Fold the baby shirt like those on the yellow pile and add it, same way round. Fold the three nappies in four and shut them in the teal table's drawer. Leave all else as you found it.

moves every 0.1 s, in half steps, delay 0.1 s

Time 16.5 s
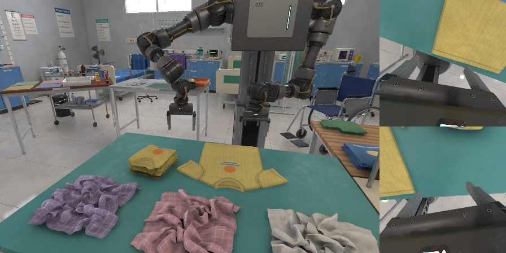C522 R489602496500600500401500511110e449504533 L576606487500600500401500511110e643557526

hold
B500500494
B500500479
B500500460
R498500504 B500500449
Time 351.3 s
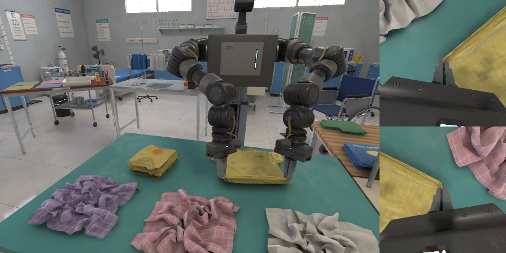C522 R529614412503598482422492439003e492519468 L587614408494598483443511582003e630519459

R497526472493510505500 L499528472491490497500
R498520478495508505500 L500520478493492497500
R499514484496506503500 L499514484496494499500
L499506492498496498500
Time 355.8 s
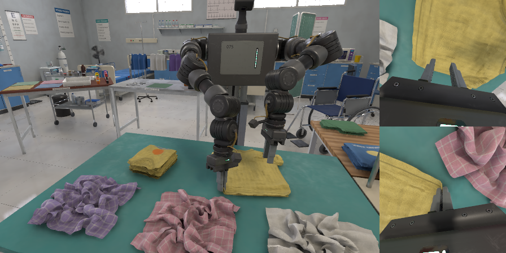C522 R528622405499598478418486445003e502527468 L572603426493599492504508600036e623506459

L488498516502512502500
hold
hold
L500500500
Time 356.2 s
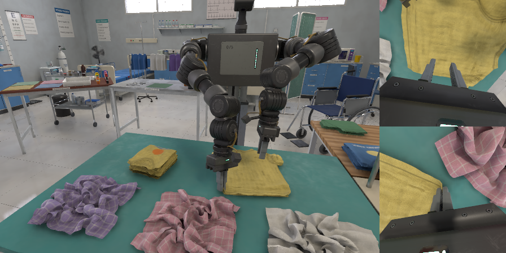C522 R528622405499598478418486445003e501527468 L568602430492600495516507599036e622504460

L490498512500508500500
L475496531500524502500
L463492547502536502500
L458492552502540502500
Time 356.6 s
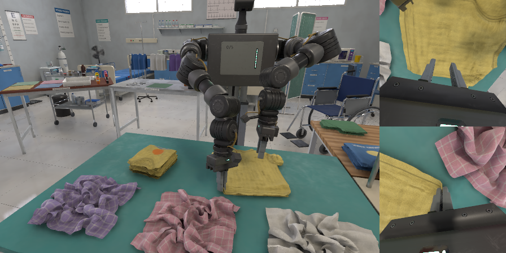C522 R528622405499598478418486445003e501527468 L567602432491600495521507597036e622504460

L458492552502542502500
L457496550501542504500
L461496545501540504500
L462498541499538504500
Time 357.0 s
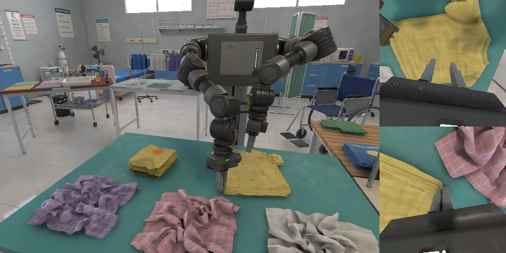C522 R528622405499598478418486445003e501527468 L559601442489599499546506588036e618502460

L465498536499538504500e477488506
L466498530497536505500
L466500528497536505500
L466502526495536505500
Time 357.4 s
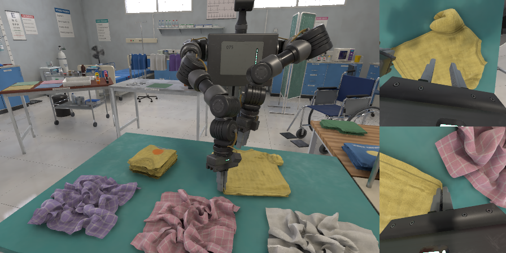C522 R528622405499598478418486445003e501527468 L552601449486599501566508574036e614500461

L466506526495538505500
L465508524493540505500
L465510524493540505500
L463512524492542503500
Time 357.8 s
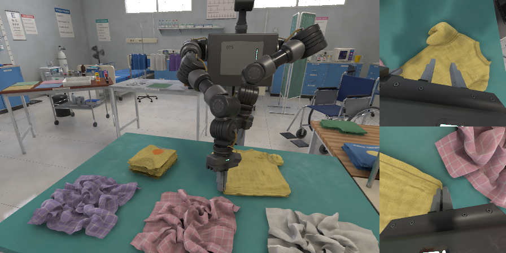C522 R528622405499598478418486445003e501527468 L546601453484599501582513556036e609500462

L463514522492542503500
L463516522493542505500
L465518520493538505500e477518506
L469518519493536505500e479522506
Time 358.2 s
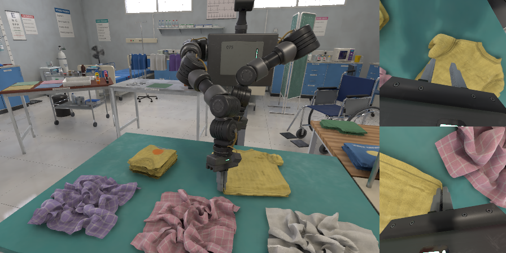C522 R528622405499598478418486445003e501527468 L539604458481598501594517531036e603501464

L470518517493534505500e481526505
L472518515492532503500e486528502
L474520514494528503500e486528502
L478518512494524503500e483524507
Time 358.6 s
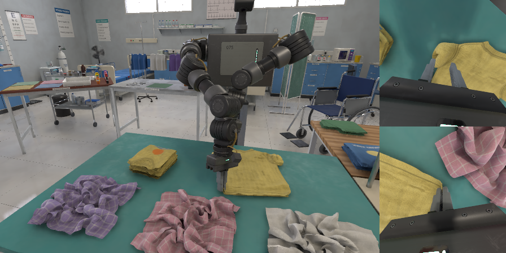C522 R528622405499598478418486445003e501527468 L533608461479598501597521508036e600506465

L483518509496518503500e490520502
L487516504498512502500e492518501
L490516504e496526499
L494516501e496526499
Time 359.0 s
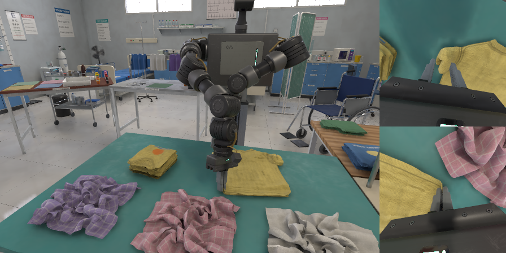C522 R528622405499598478418486445003e501527468 L529611463477597502597523495036e598510466

L496516501498500500500e498522500
L498518500e496518501
L498518502e494516501
L498516500e494516501
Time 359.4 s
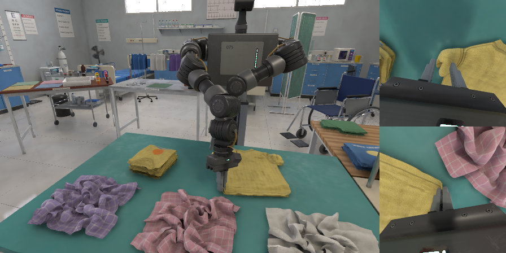C522 R528622405499598478418486445003e501527468 L528614463477597501597523494036e597514466

L498514500
L498510500
L500506500
hold
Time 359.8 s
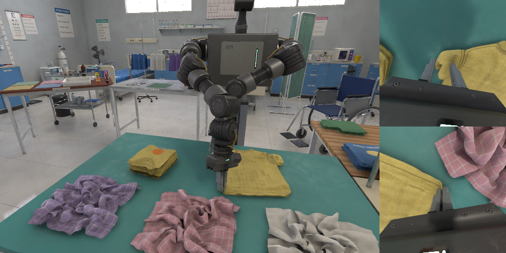C522 R528622405499598478418486445003e501527468 L528617463477597501597523494036e596516466

hold
L500500500
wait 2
L498502500
L498504500
L498508500
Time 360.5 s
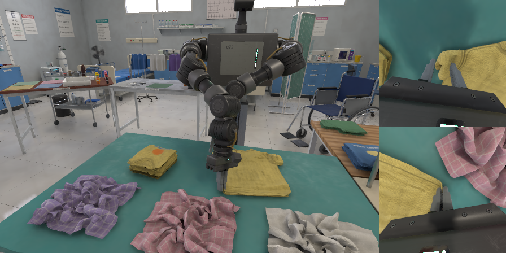C522 R528622405499598478418486445003e501527468 L528617463477597501597523494036e596517466

L498512500
L496514501
L496514501e498520502
L496512501e502524502
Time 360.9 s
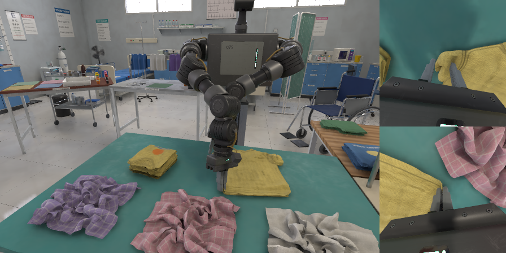C522 R528622405499598478418486445003e501527468 L527619463477597501597523494036e596518467

L498510500e500524500
L498508500e502514502
L498506500
hold
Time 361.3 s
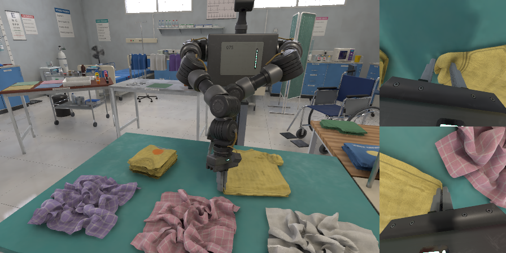C522 R528622405499598478418486445003e501527468 L527621463477597501597523494036e596522467

hold
L500502500
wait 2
L500502500500500500495
hold
L500504500
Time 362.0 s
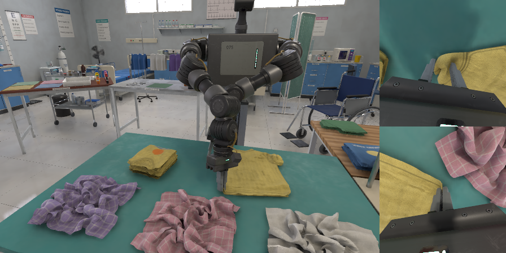C522 R528622405499598478418486445003e501527468 L527622463477597501597523494036e595523467

hold
L500502502500500500491
hold
L498502500
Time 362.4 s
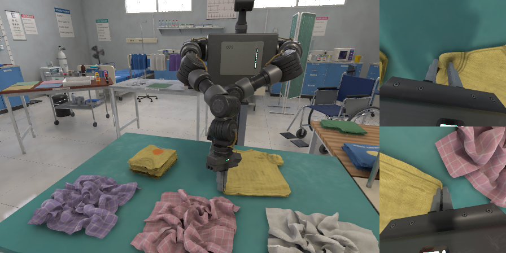C522 R528622405499598478418486445003e501527468 L527622463478597501597522494022e595523467

hold
L500502500500500500494
hold
L500502500
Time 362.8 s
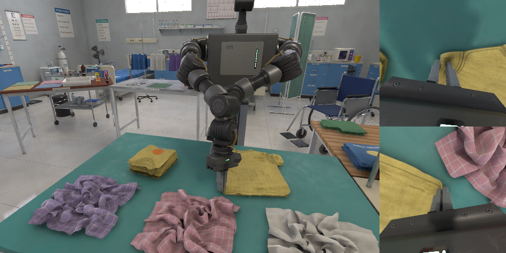C522 R528622405499598478418486445003e501527468 L527622463478597501597522494016e595523467

hold
L500502500500500500492
L500504500500500500492
L500504500500500500495
hold
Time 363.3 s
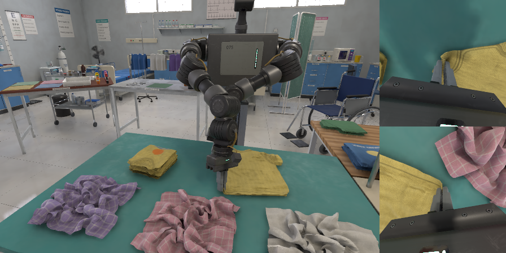C522 R528622405499598478418486445003e501527468 L527622463478597501597522494005e595523467

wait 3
R500500500498502500500 L502500500
R502498500498506500500 L502496500
R502496500498510500500 L504490499500500502500
R504494499498512500500 L506486501
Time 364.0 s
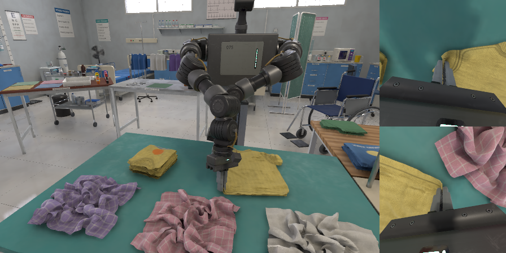C522 R528622405498597477417486446003e501527468 L527622463478597501597522494005e595523467

R504492499498514500500 L508482501501500504500
R506490499498516500500 L510480500
R504490497498516500500 L510480498501500504500
R506492497496516499500 L510480498501500504500
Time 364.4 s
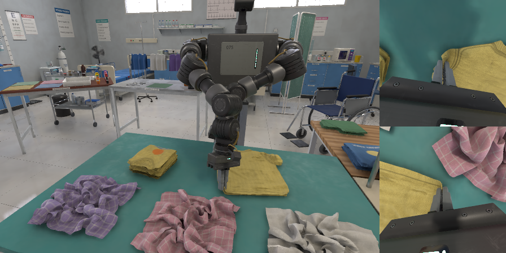C522 R529621405496597476413485454003e502527468 L528619463476597501597524494005e599521466

R506492499496516501500 L510482498501500504500
R506492499496516501500 L510484500501500506500
R508492499498516500500 L512486500501500506500
R506492499496516503500 L514486500501500506500
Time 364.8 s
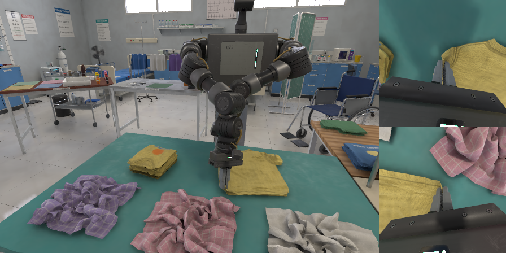C522 R530619404494597475408484463003e503527468 L530616463473596501596527494005e603519464

R508492499496516503500 L514486500501500508500
R508492499497514505500 L516486499501500508500
R510490498496514503500 L516486499500500510500
R510492500497514505500 L518486499500500510500
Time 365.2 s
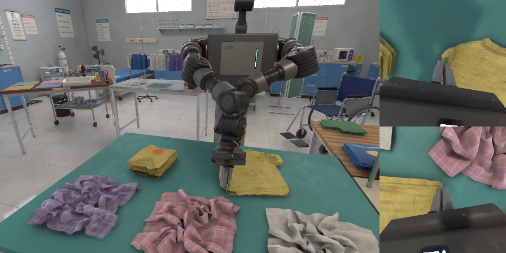C522 R531618404490596473405483473003e506527468 L533613463469595502595531494005e609518462

R510492498497516505500 L520488499502500512500
R512494498497516505500 L518490499502500512500
R512496498497514505500 L518494499502500512500
R512496498495512505500 L518496501500500510500
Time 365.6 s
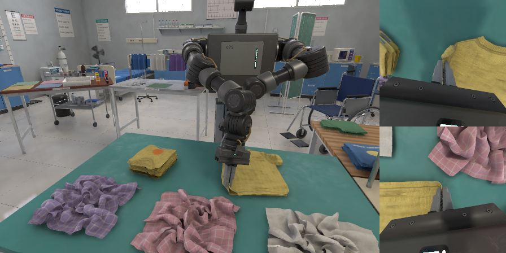C522 R533617404485595473404479483003e512527468 L536611462462593502592538494005e617518460

R510498498495512505500 L520498499500500510500
R512498500495512505500 L520500499500500510500
R512500498495514505500 L522502498502500512500
R516502497495512505500 L524504500502500512500
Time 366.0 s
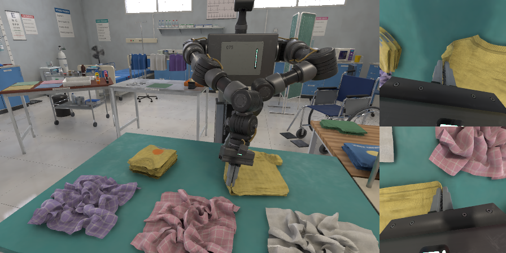C522 R535616403480594471403476491003e517528469 L540611462456590502590544494005e625520459

R514504498495512505500 L524504500502500512500
R514502500495512505500 L524504498500500510500
R512502498495510505500 L522504498500500510500
R512502498497510505500 L518504499500500510500
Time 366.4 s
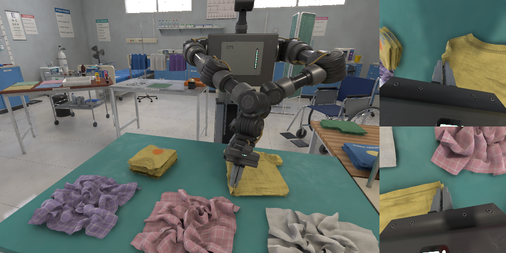C522 R538617403474592470404473500003e526530471 L544611462450587503586550495005e634523459

R510502498496506503500 L514504500501500508500
R510500500496504503500 L510502500
R502498500498502500500 L506502501
R500500500
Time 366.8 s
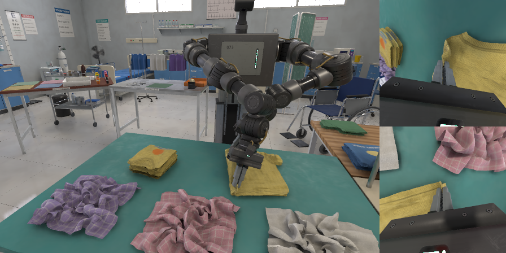C522 R540617403471591469404471505003e534533474 L547612462446584503584554495005e640525460

hold
hold
hold
hold
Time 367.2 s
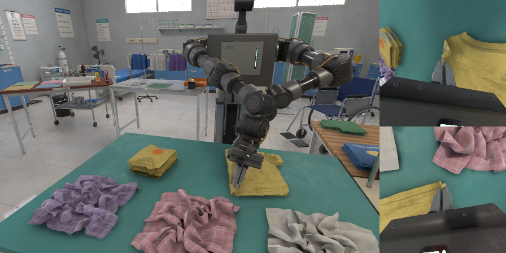C522 R540617403471591469404471505003e535533475 L547612462446584503584554495005e641525460

hold
hold
hold
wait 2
R502500500500502500500 L502500500500500502500
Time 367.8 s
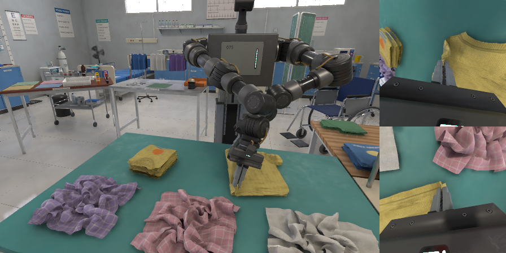C522 R540617403471591469404471505003e535533475 L547612462446584503584554495005e641525460

R504502499498502500500e515504506 L506502501501500504500
R508502501498504500500 L510506500501500506500
R510502500498504500500 L512508500501500506500
R510504500498504498500 L512508498499500506500
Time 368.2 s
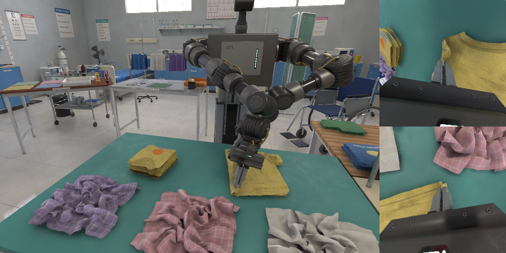C522 R541617402471590469404471507003e537534476 L548613462444583504583556495005e642526460

R510504498496504499500 L512508498499500506500e517506503
R512504498496504499500e507502503 L510508500e515504504
R512504498498504498500e500496500 L512510500
R510504500498504498500 L512510500500500502500
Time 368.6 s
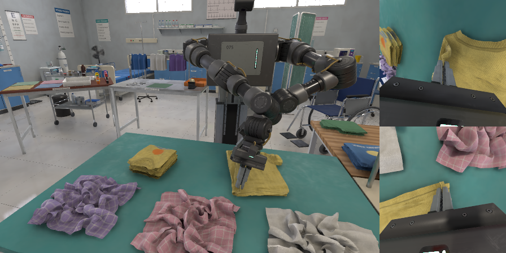C522 R543618402471590468404473510003e541536478 L551615462442581503581559495005e646528461

R508504501498504498500e495492497 L510512500
R510506500497502496500e495494495 L510512500
R508508499497502496500e493492495 L510512500
R508508501497502496500e495496497 L510512498
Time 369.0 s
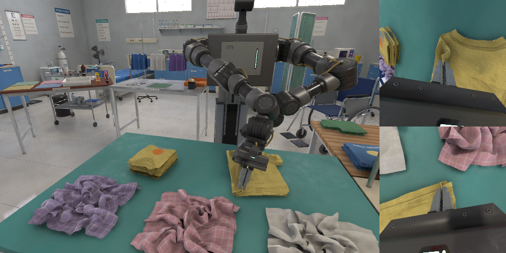C522 R545619402472590467404474512003e540534477 L553617461441581504581559495005e648529462

R510508500497504496500e502498500 L508512499
R510506500497504496500e500500502 L508512499
R508506499497502496500 L508510501
R506504499 L506508501
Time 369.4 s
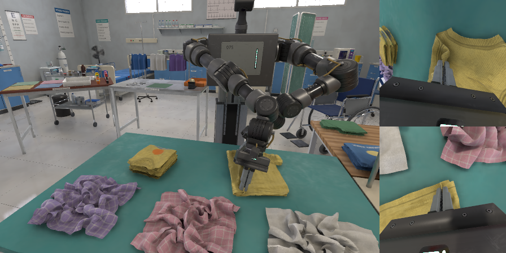C522 R546620402473590467404477515003e540534477 L554619461441581503581559495005e649531462

R502504500500500498500 L504506501
R502504502500502498500
L502502500
hold
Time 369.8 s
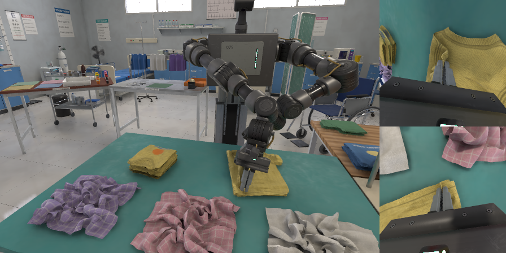C522 R547621402474590466404478515003e540534477 L555620461441581503581559495005e650532462

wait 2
L498500500500500500510
R502500500500500500504 L498500500500500500504
R502500500500500500509e500492498 L500500500500500500510
hold
R502498500500500500515 L502500502500500500519
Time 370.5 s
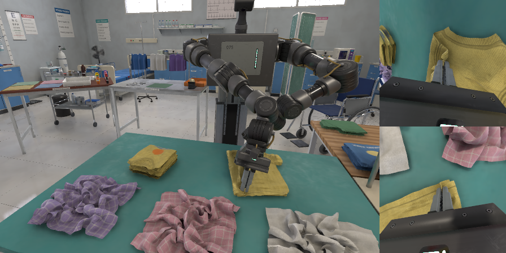C522 R547621402474590466404478516004e540535477 L555620461441581503581559495005e650532462

L502500502
R504498501 L504498501500500500510
R502498502500498500504 L506500499
R504498501500498500506 L506502499
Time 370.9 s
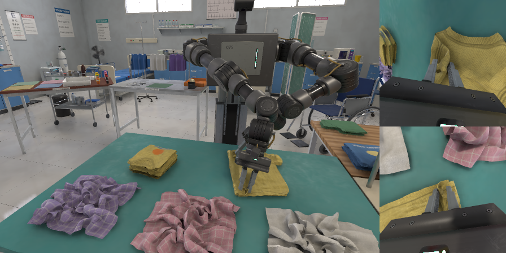C522 R548621402474590466404478516019e540534477 L555620461441581503581559495028e650531463

L506500499
R502498500 L506498499500500500503
R502492500 L510492500
R504488499502498498503 L512488500502498498500
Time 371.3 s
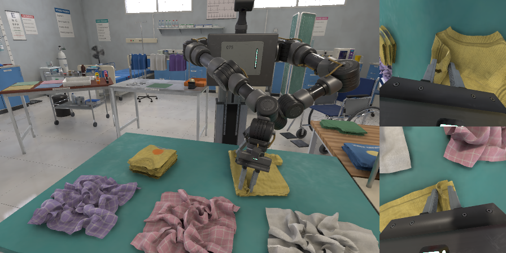C522 R548621402474590466404478515025e540533477 L556619461441581503581559495031e651531463

R502484500502496498500 L514480500
R500480500502494498500 L514476498503496495500
R500478502502494498500 L516474497503496495500
R500476502504492497500e469472487 L516474499503494495500
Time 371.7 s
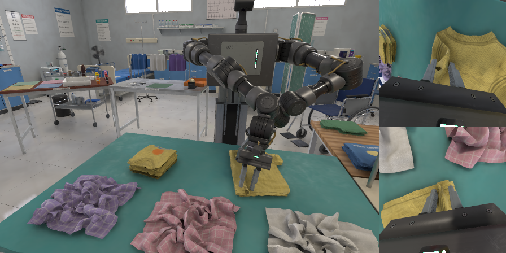C522 R549618402476591466403479512028e538529475 L559617461442582504581558497031e653528463

R501478504504492497500e471478486 L518476501504494497500
R500480502504492497500 L518478499504494497500
R501482504504492497500 L518484499503494495500
R501484504504492497500 L516486499503496495500
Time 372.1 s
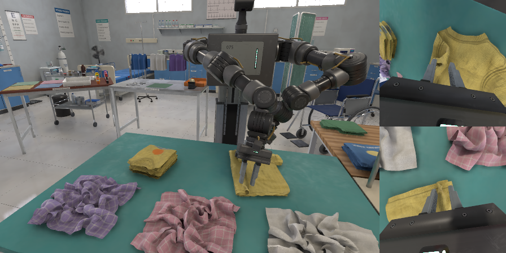C522 R549614403479592467402480507028e532524472 L563612461444583503583556501031e656524463

R499486504502492500500e478486491 L516490497503494495500
R499490506502492500503e478492491 L517492495505492495500
R499492508504492499500e479494493 L517496495507488495500
R498490511504490499500e476488490 L519494493507486495500
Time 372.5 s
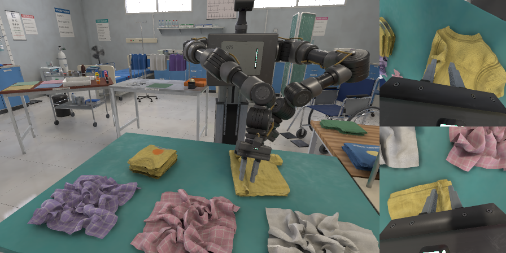C522 R549611404482593467402481502029e528521471 L566610460446584503584553506031e658522463

R496490513504490499500e472488490 L517494491509484492500
R494488515504488501500e468488493 L518494487509482492500
R493490517506490501500 L516496485509480492500
R493492519506488501500 L520496485511478492500
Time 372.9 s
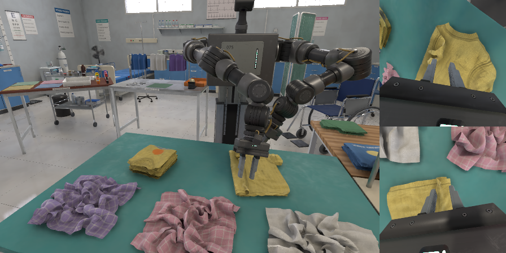C522 R548610406484593468402481495031e523518469 L569609459450586502585549517031e659520463

R493492521506488499500 L519496483511476492500
R492490524506486501500e461492494 L521494480511474492500
R490490524508486501500 L519494479511472492500
R490492526508486501500 L519494479511472492500
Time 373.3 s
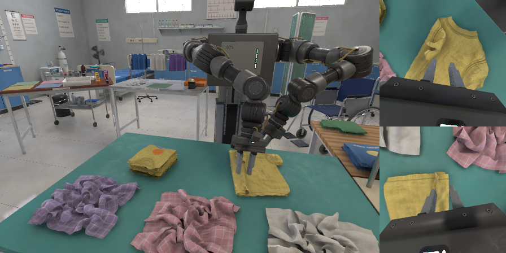C522 R547608409486595471403481486031e517516468 L573608455454589501584543534031e660518463

R493494521506490499500 L515496481509476492500
R496496513502494500500
hold
hold
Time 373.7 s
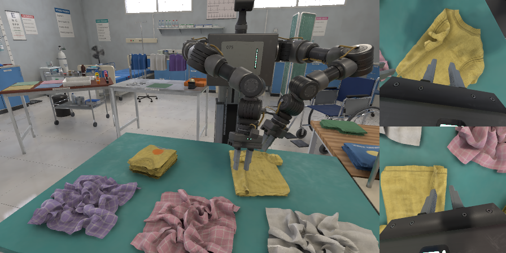C522 R545607413488596473404482479031e512514467 L576607452458591499579537548031e660517463

hold
R496496511504494501500 L507500491506488497500
R493494521506488501500 L513498482509476494500e493488497
R489492530508486501500 L520496474511466492500
R489492532508484501500 L520494472511464490500
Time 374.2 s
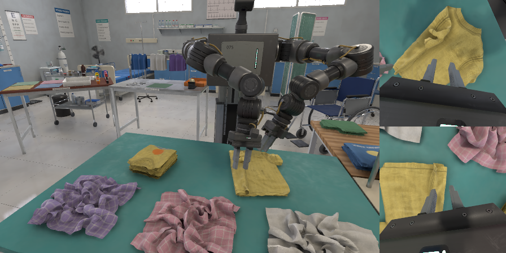C522 R545606415488596475405481475031e510514467 L577607451459591499576535555031e659516463

R487490531508484501500 L520494472511462492500
R489492532508484501500 L519496470511462492500
R487494534508484501500 L521498470511460492500
R487492534508484501500 L519496468511460492500
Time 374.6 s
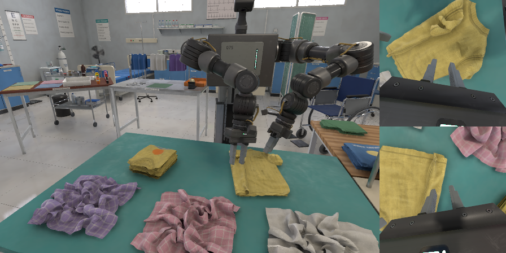C522 R543605421490597478408483464031e504511467 L581607445465593497562526574031e659514462

R485492535506484499500e468478501 L519496468509460492500
R487492534506482499500e468480501 L519496468509460490500
R488494536508482499500 L519498470509458490500
R488496536508484501500 L519498470509458492500
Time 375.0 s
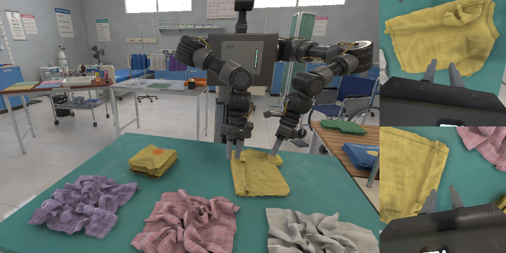C522 R540603427492598481413484454031e498508467 L584606439471595494542518589031e657513462

R486494537508484501500 L519498468507458495500
R487492534508484501500 L517496467505460493500
R488494536508484499500 L517498469505458493500
R486494537508484499500 L517496469505458493500
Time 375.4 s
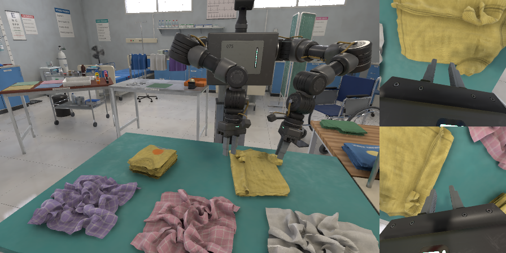C522 R538602434494599486418487444031e493506467 L588606433477597492518512598031e655513461

R485494535506484499500 L517498469503458495500
R487494533506484499500 L517496469503460495500
R489496534506484499500 L516498471503460495500
R487496533508486499500 L516498471503462495500
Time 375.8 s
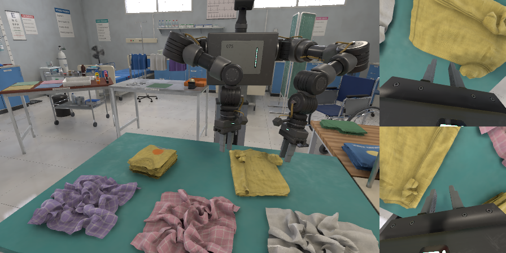C522 R535601441496599489424490435031e488505468 L591605428483598489491509599031e653514461

R487496533508486499500e481490505 L514498471501464496500
R487496531506486499500e483486505 L514498471499464496500e487498496
R489496530506486499500e485490505 L514498473499466496500e485496496
R490494528506488499500 L514496473499466496500e481494495
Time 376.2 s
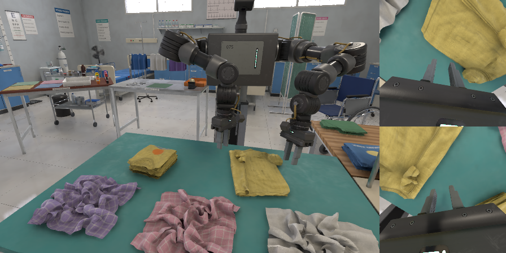C522 R533601447498600493431493428031e484503469 L594605422488598487468508594031e651515460

R490496528506488499500 L513498478500468498500
R490498526504490499500 L511500478500470498500
R492496524504490499500 L511500478500472498500
R494498523504490499500 L511500480500474498500
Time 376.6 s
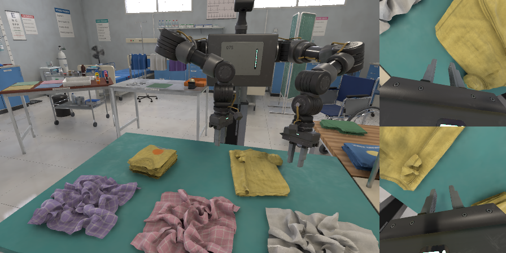C522 R531600452499600496437496423031e481502470 L596604418493599485448509585031e648514460

R493498521504490499500 L509498482498476498500
R493498519504492499500 L507498483498478498500
R492498515504492499500 L506498485498480498500
R494498515 L506500487500482498500
